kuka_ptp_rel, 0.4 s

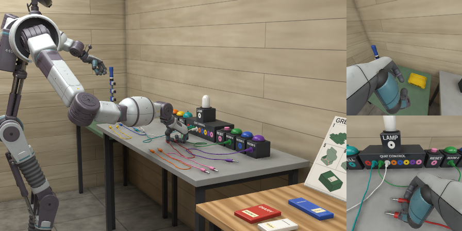R joints 30 50 -27 92 54 -49 46, 691 -365 1, 1 49 -87, 94 -29 -16, 3, tips 26 41 131, 27 75 134, 9 54 91. L joints 30 104 -35 121 50 -35 102, 585 526 302, 31 -35 -88, -76 -65 0, 10, tips 25 -36 133, 26 -80 136, 8 -54 93. Torso joints 539. Base. Camera -347 -2400 553, 44 88 -17, 89 -45 -1

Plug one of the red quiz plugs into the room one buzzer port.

R: PTP_REL {A1 0.19, A2 -0.30, A3 -0.08, A4 -0.42, A5 -0.63, A6 0.54, A7 -0.28}
R: GRIP(4.7)
R: SET_thumb({thumb_x -2.2, thumb_y -4.0, thumb_z 3.4})
R: SET_index({index_x -1.3, index_y 5.0, index_z 3.4})
R: SET_middle({middle_x 0.1, middle_y 0.1, middle_z 2.7})
L: PTP_REL {A1 -0.04, A2 -0.06, A3 0.04, A4 -0.05, A5 0.03, A6 -0.03, A7 -0.06}
